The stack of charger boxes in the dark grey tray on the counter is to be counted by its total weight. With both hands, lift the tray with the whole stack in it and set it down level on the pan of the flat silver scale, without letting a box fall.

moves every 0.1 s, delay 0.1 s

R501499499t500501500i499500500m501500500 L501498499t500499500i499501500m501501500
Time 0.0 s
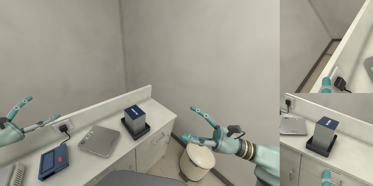C533 R551585312418507557557527578142t500418647i571541647m429541647e591641244 L388579327527507596596498473142t500582647i571459647m429459647e380618216

R500499501t500509500i492496500m508496500 L500498500499500500500t500491500i492505500m508505500
R499499503499499499500t500512500i490494500m510494500 L500498503498499499500t500488500i490506500m510506500
R496498509497498498500t500511500i491494500m509494500 L499498509495499497500t500489500i490505500m510505500
R494498516496498496500t500507499i491495499m509495499 L499498515491498495500t500492500i490505500m510505500
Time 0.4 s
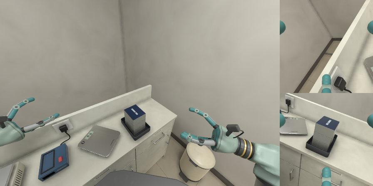C533 R550584314418509556556527578124t500430647i561535647m439535647e592640246 L388579329527509596596496474124t500570647i561465647m439465647e378616217

R490498524494497494500t500506500i491495500m509495500 L500499521487497493500t500494500i490505500m510505500
R488499530493496493500t500505500i491495500m509495500 L502500524484496491500t500495500i491506500m509506500
R487499533492495493500t500506500i490494500m510494500e511476540 L507500525482496490500t500495500i491506500m509506500
R486500534491495492500t500507500i490494500m510494500e508475540 L512501524482495490500t500493500i490506500m510506500
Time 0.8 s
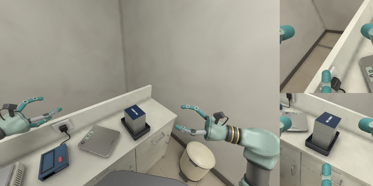C533 R546585324416520551555530578102t500437647i550529647m450529647e597633258 L389580337525524594596482479102t500563647i549472647m451472647e369607226

R486501534491495492500t500508500i490494500m510494500e506473540 L518502522482495490500t500492500i490506500m510506500
R486501534491495492500t500508500i490494500m510494500e504472538 L523503520482495490500t500491500i490506500m510506500
R486502534492495492500t500508500i490494500m510494500e502472536 L529504518481496490500t500492500i490506500m510506500
R486502534492495492500t500508500i490494500m510494500e500471535 L534505516481496490500t500492500i489506500m511506500
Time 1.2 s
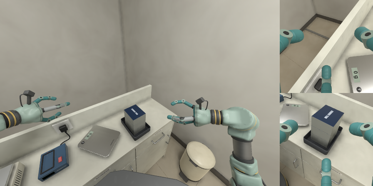C533 R541586335416532543553533578080t500446647i539523647m461523647e598625268 L395582344524540588594468490079t500553647i539478647m461478647e364598235

R486503534492496492500t500509500i494497500m506497500e497471534 L539507513481495490500t500491500i494503500m506503500
R487504534491496492500t500512500i495497500m505497500e495470534 L544508511482495490500t500489500i495503500m505503500
R486505534491496492500t500512500i496498500m504498500e492470533 L550509508482496490500t500488500i497502500m503502500
R486506534492495492500t500502499i498499499m502499499 L554510506482496489500t500499499i497502499m503502499
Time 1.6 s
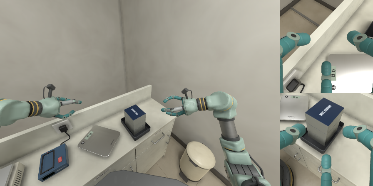C533 R536588348417545534552536578059t500459647i531518647m469518647e598615281 L409585349525557578590456504059t500541647i531482647m469482647e358581248

R486506533492495492500t500508498i487492496m513492496 L557511504482495490500t500492498i487507496m513507496
R487507533492495493500t500505500i499499500m501499500 L558512502483495490500t500495500i499500500m501500500e517401547
R487507533492496493500t500507499i493496498m507496498 L561513499483496490500t500492499i494504498m506504498e528417552
R487509533492496492500t500514496i486492494m514492494 L563514498484497490500t500499501i505497502m495497502
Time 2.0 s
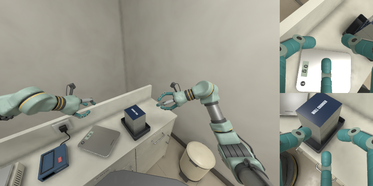C533 R531591360420556523550540577044t500467646i524514645m476514645e594603292 L430590351528570565583448520044t500533646i524486646m476486646e359548263

R486508532492496492500t500500501i504503501m496503501 L561513497486498491500
R487508530493496493500 L557512496488498492500i505497501m495497501
R489507525494497494500 L549509495490498493500
R491506519495497495500 L541507495491498495500
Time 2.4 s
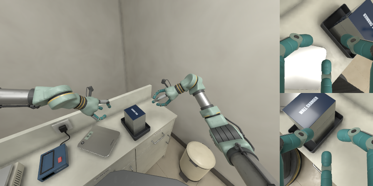C533 R525595372425565512549543575044t500469646i525515646m475515646e586589302 L451596349533578553577445533049t500533647i528484647m472484647e372530281

R494504513497498496500t500499500 L530505496494499496500
R497502509498499498500 L520503497496499497500
R499501504 L511501498
hold
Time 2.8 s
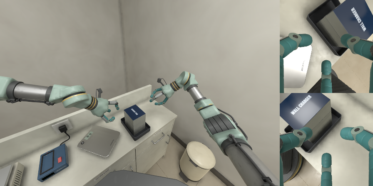C533 R523597377427568507549545575049t500467647i528517646m472517646e579580307 L461598348536580548573444539050t500533647i529483646m471484646e380526291

R500499499500500499500
hold
hold
hold
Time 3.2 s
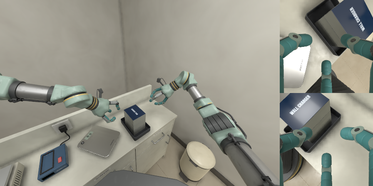C533 R523597378428569507550544575049t500467647i528517646m472517646e578579307 L462598348536580548573444539050t500533647i529483646m471484646e381526292

hold
L501498498
R501497497 L502497498
hold
L501497498
R501499497 L501498498
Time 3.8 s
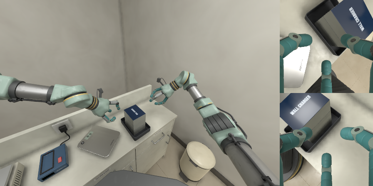C533 R523597377428569507550544574049t500467647i528517646m472517646e579579307 L462598348536580548573444539050t500533647i529483646m471483646e381526292

hold
hold
hold
R501502499e495503501 L501502499e501505503
R501508499e495510501 L501509499e501512503
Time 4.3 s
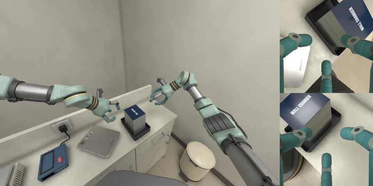C533 R523597377428569507550544574049t500467647i528517646m472517646e579579307 L462598348536580548573444539050t500533647i529483646m471483646e381526291

R500517498e496518501 L500517499e501520502
R501524498e498523501 L500524499e502525502
R501529498e498527500 L501529499e502528504
R501527499e498525500 L501527498e502527504
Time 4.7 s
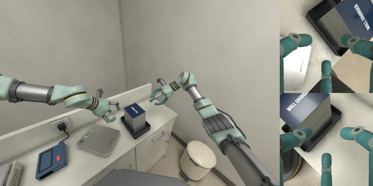C533 R523598377428569507550545574049t500467647i528517646m472517646e578582307 L462599348536580548573444539050t500533647i529483646m471483646e381528292

R501524499e498523501 L501524498e502525503
R500523498e498523501 L501523498e502525502
R501525498e498525501 L501525498e502526503
R501524498e498524501 L501524499e502526503
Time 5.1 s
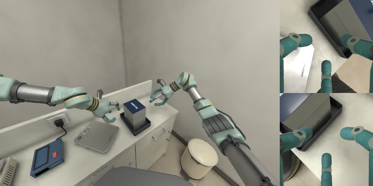C533 R523599377428569507550544575049t500467647i528517646m472517646e578581307 L462599348536580548573444539050t500533647i529483646m471483646e381527292

R501523499e498523501 L501523499e502525502
R500522498e498523501 L501523499e502525502
R500523498e498524501 L501524499e502526502
R501521498e498523501 L501521499e502525501
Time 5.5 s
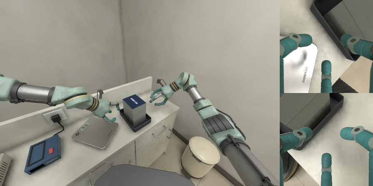C533 R523599377428569507550545574049t500467647i528517646m472517646e578582307 L462599348536580548573444539050t500533647i529483646m471483646e381528292

R501516499e498518502 L500515499e501520500
L500507499e501511500
Le501504501
hold
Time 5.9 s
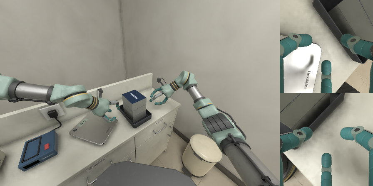C533 R523597377428569507550545574049t500467647i528517646m472517646e578579307 L462598348536580548573444539050t500533647i529483646m471483646e381526291

hold
hold
R496502496500499501500t500508500i494496500m506496500 L505502502t500492500i494504500m506504500
R491504492499499502500t500512500i490494500m510494500 L509504506501500499500t500487500i490506500m510506500
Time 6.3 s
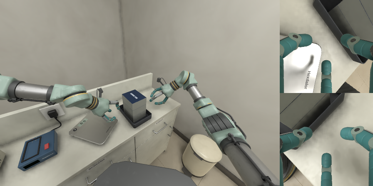C533 R523597377428569507550545574049t500467647i528517646m472517646e578579308 L462598348536580548573444539050t500533647i529483646m471483646e381526292

R486507490499498502500t500511500i490494500m510494500 L514507510502501498500i490506500m510506500
R483509489499498503500t500507498i491495497m509495497 L516508512502501497500t500495498i495503498m505503498
R482511488498497503500t500502500i498499500m502499500 L516510512502501497500t500487494i484509492m516509492
R482512488498497503500t500506498i493496497m507496497 L515511512503500496500t500497499i498501499m502501499e512509517
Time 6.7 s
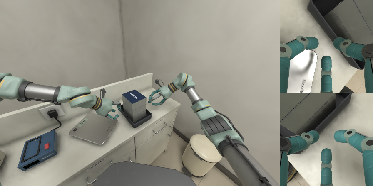C533 R519599375426567505547546575025t500480646i518510646m482510646e577583307 L466600352538579549572442537027t500521646i519489646m481489646e384527296

R485513489498497503500t500514494i484491492m516491492 L513513510503500496500t500492498i491505497m509505497e511508515
R487513491498497504500t500502499i498499499m502499499 L512513508503501496500t500489495i486508493m514508493
R492512494498497504500t500494503i506503504m494503504 L508513505502501497500t500502501i502499502m498499502
R495511496498498503500 L506511503502501497500t500510504i510494505m490494505
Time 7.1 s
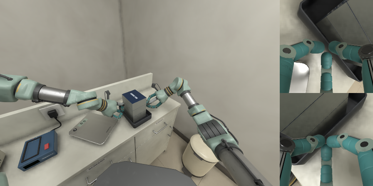C533 R513604371424564500542550575003t500489642i508505641m492505641e575588306 L471605356542575551570437535002t500510642i507496641m493496641e387530301

R497509497 L504509501
R498508497 L502508500501500499500e505506506
R500507497500499500500 L501507499i502499501m498499501e505501505
R501507498 L501507499e506500505
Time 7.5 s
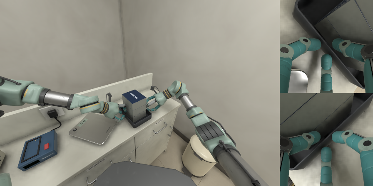C533 R511608370422562498540553575022t500481647i516509647m484509647e573590305 L473609357545573552568435533022t500519646i517491646m483491646e388535303

R501506498 L501506499
R500505499 L500505499
hold
hold
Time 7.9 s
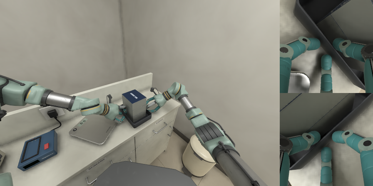C533 R511611370422562497539553575022t500481647i516509647m484509647e573591305 L472612357545573552568435533024t500520646i517490646m483490646e388535304

hold
R501500498t500505500i496498500m504498500 L501500499t500501500i497502500m503502500
Rt500506500i495497500m505497500 L501501499i496502500m504502500
R501501499t500504500i497498500m503499500
R500501499t500505497i494496496m506496496 L501500499i496502500m504502500
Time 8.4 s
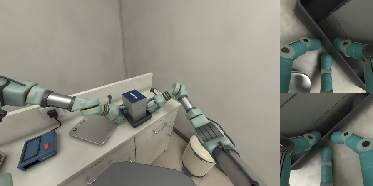C533 R511611370422563497539553575018t500483648i514509647m486509647e573592305 L472612357545573552568435533021t500521646i515491646m485491646e388535304

Rt500510494i489493493m511493493 Lt500496499i496502498m504502498
Rt500512493i488492492m512492492 Lt500490496i490506494m510506494
Rt500512494i490492493m510492493 L501499499t500486494i486509491m514509491
Rt500512494
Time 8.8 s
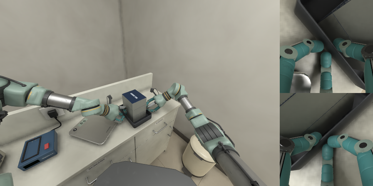C533 R511612370422563497539553575007t500484646i507506643m493506643e573592305 L473612357545573552568435533012t500519646i510493644m490493644e389536304

Li492506495m508506495
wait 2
R501497498 L500497499
R501494498 L500494499
R501490499 L501489499
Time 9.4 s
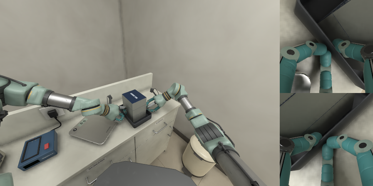C533 R511612370422563497540552575006t500484646i506506642m494506642e573592305 L473612357544573552568435534006t500518646i506495642m494495642e389535304

R502485499 L501484499
R502482498 L501482498
R501482497 L500483498
R501486498 L500486499
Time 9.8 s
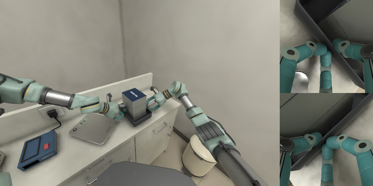C533 R511608370422563497540552575005t500484646i506506642m494506642e573590305 L473608357544573552568435534006t500518646i506495642m494495642e389532303

R501489498 L500489499
hold
hold
hold
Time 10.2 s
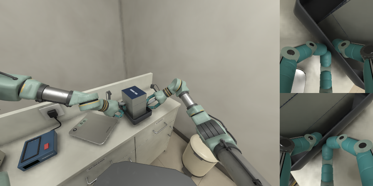C533 R511604370422563497540552575005t500484646i506506642m494506642e574588306 L473605357544573551568435534006t500518646i506495642m494495642e389529302

R497496496 L497496497
R493495493 L492495494
R484495488e490509499 L483495489
R475495484 L474495484
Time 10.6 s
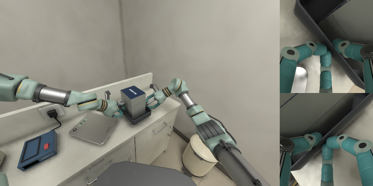C533 R509604369422563497540552575005t500484646i506506642m494506642e573588306 L471604356544573551568435534006t500518646i506495642m494495642e388529300

R466496479 L465496479
R459496475 L458496476
R453498471 L452497472
R451498470 L449497471501500500500e461514444
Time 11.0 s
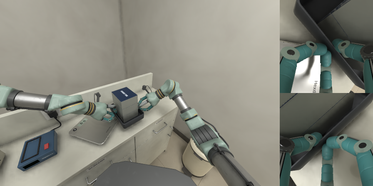C533 R496603362422563497540552575005t500484646i506506642m494506642e569594305 L458604349544573552568435534006t500518646i506495642m494495642e377530290

R454498472 L452498472e463524443
R459498475e473513495 L457498475e466541445
R465499478e475512496 L463499478e468572448
R470499481 L469499481e478600454
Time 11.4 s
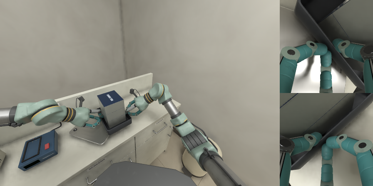C533 R479603352422563497540552575005t500484646i506505642m494505642e560600303 L440604340544573552568435533006t500518646i505496642m494495642e363540269

R474499483 L474500482e492604465
R475499485 L476499484
R474501484e487503498 L474500483
R472501482e488501499 L472501483
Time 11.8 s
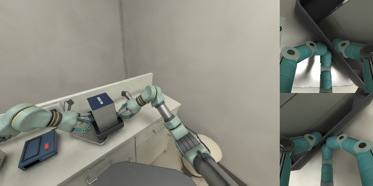C533 R469603347422563498540552575005t500484646i506505642m494505642e553603302 L431604334544573552568435533006t500518646i505495642m494495642e358573254

R474502483e491500499 L473502484
R480504487e493501499 L479503487
R488505492e496502498 L487503492
R496505496e498503498 L495503497
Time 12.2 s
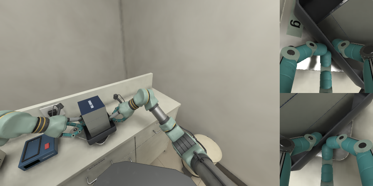C533 R460606342422563497540552575005t500484646i506505642m494505642e550604302 L422606329544573552568435533006t500518646i505495642m494495642e361588243

R500503498e499503498 L499502500
R502502499e500502499 L500502500
L500501499
R501499498 L500499499501500499500
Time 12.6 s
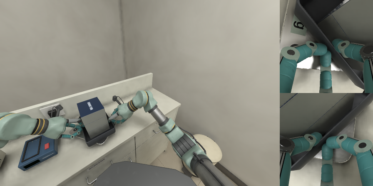C533 R459607342422563497540552575005t500484646i506505642m494505642e550605301 L421608329544573552569435533006t500518646i506495642m494495642e360589242

hold
R501499499
R501499499
hold
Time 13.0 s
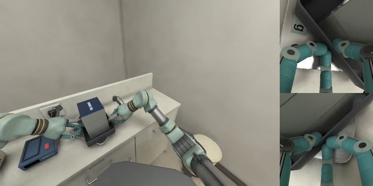C533 R459607342422563497540552575005t500484646i506505642m494505642e550605301 L421608329544573552568435533006t500518646i506496642m494495642e361589242

Rt500510495i495495497m505495497 L500499499t500490495i494504496m506505496
Rt500505497i501499500m499499500 Lt500494498i501501500m500501500
Rt500499500i508503504m492503504 Lt500499500i508496503m492497503
Rt500497501i510504505m490504505 Lt500501500i511495504m489495504
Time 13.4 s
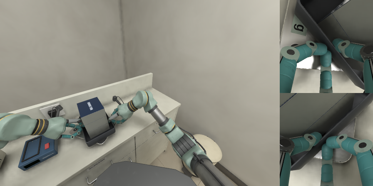C533 R459607342422563497540552575008t500483646i508506643m492506643e549605301 L421608329544573552568435533009t500519646i508495643m493495643e361589242

Rt500498500i511504504m489504504 Li510495504m489495504
Rt500499500i508503503 Li505497502
Ri503501501m498501501 L501498499t500499500i502499501m498499501
R501496499i499500500 L501496499
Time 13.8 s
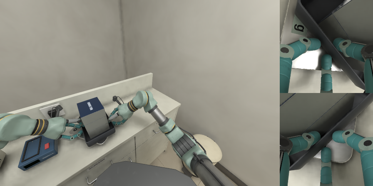C533 R459607342422563497539553575023t500481647i518510647m483509647e550605301 L421608329544573552568435533023t500520646i516490646m483490647e361590242

R501494499 L501493499m501500500
R501490499 L501490498
R502486499 L500486497t500499500
R504481500 L498482496
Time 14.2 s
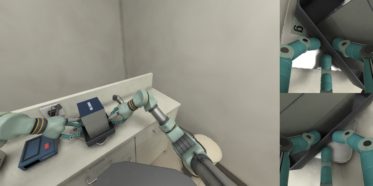C533 R459605342422562497539553575023t500481647i517510647m483510647e550603302 L421605329545573552568434533022t500519647i517490646m483490647e360589243

R509477503501501499500 L495477492499500501500
R516472505502502498500 L491472486497500503500
R523468507503503497500 L487468480496499505500
R529467508503504496500e517476510 L484466475496499505500
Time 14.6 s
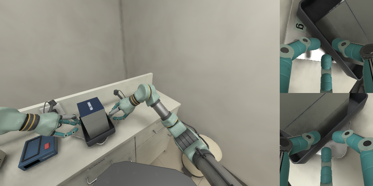C533 R463597343423564499541551575023t500481647i516510647m483510647e552599304 L418598326543575551569437534022t500519647i517490646m483490647e360586243

R530469508503504496500 L484469473497499505500
R529473507503503496500 L486473474497499504500
R523479505502502497500 L489479479497499504500
R517485503501502498500 L493485485
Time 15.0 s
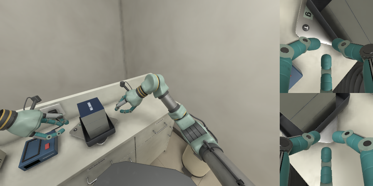C533 R473587347426568505547546575023t500481647i516510647m483510647e559591308 L412588317538579549572442538022t500519647i517490646m483490647e359583241

R510491501501501499500 L496491491
hold
R502498499
hold
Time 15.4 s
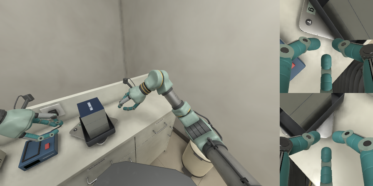C533 R477584347427568506549545575023t500481647i516510647m483510647e562588309 L410585314536580548573444539022t500519647i517490646m483490647e358582241

hold
hold
L501498498
hold
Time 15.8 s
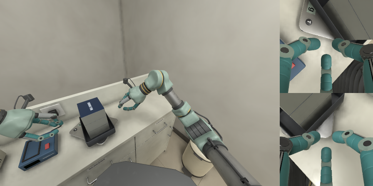C533 R477584347427568506549544575023t500481647i516510647m483510647e562588309 L410585314536580548573444539022t500519647i517490646m483490647e358582241

hold
hold
hold
hold
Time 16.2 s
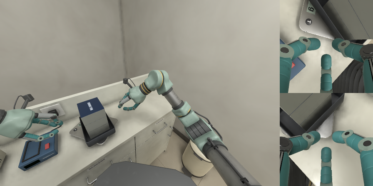C533 R477584347427568506549544575023t500481647i516510647m483510647e562588309 L410585314536580548573444539022t500519647i517490646m483490647e358582241

done
